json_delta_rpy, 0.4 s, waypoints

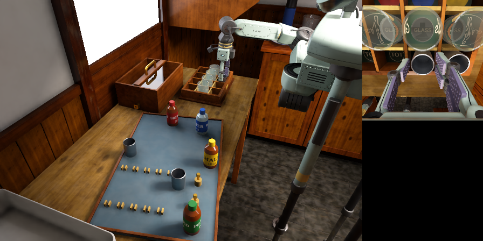R 602 -148 76, 0 0 -100, 21 -98 0, 50. Base. Camera 120 952 665, 45 -67 -59, -83 -55 -1

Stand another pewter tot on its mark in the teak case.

{"arm": {"position": {"x": 1.9, "y": 25.5, "z": 46.0}, "rotation": {"roll": 0.1, "pitch": 0.1, "yaw": 0.1}, "grip": 0.46}, "base": {"forward": 0.1, "left": -0.1, "turn_left": 0.0}}
